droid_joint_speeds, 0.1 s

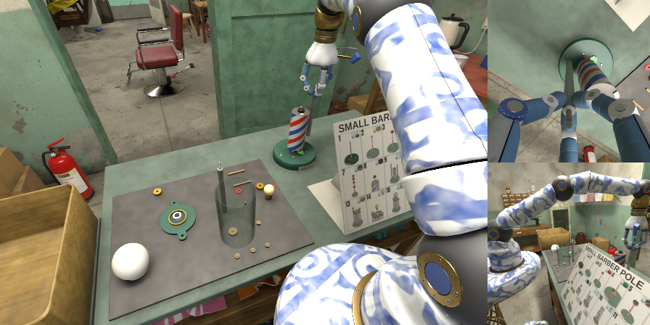R joints 30 56 -14 45 11 81 -124, 564 -359 240, -2 0 -100, 10 99 0, 8, tips 0 -11 146, 10 6 146, -11 6 145. Torso joints 591. Base. Camera 113 249 589, 61 -44 -66, -59 -80 -1

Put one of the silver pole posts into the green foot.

[-0.01, 0.02, 0.01, 0.03, -0.02, -0.04, -0.03, 1.00, 0.000, 0.000, 0.000, 0.000, 0.000, 0.000, 0.000, 0.000, 0.000, 0.000, 0.000, 0.000, 0.00]
